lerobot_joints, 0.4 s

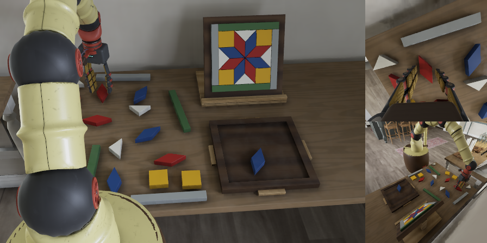R joints -3 44 24 63 0 49 22, 747 43 43, -1 0 -100, -32 -95 0, 53. Torso joints 234. Base. Camera -317 -177 870, 72 -6 -70, -8 -100 0
{"j1.pos": -3.3, "j2.pos": 44.2, "j3.pos": 24.2, "j4.pos": 63.4, "j5.pos": 0.2, "j6.pos": 48.6, "j7.pos": 21.7, "grip.pos": 40, "t1.pos": 234.3, "forward.pos": 0.0, "left.pos": 0.0, "turn_left.pos": 0.0}

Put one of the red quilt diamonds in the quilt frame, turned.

{"j1.pos": -3.4, "j2.pos": 44.5, "j3.pos": 24.8, "j4.pos": 63.6, "j5.pos": 0.1, "j6.pos": 46.9, "j7.pos": 21.8, "grip.pos": 40, "t1.pos": 234.4, "forward.pos": 0.1, "left.pos": -0.1, "turn_left.pos": 0.0}
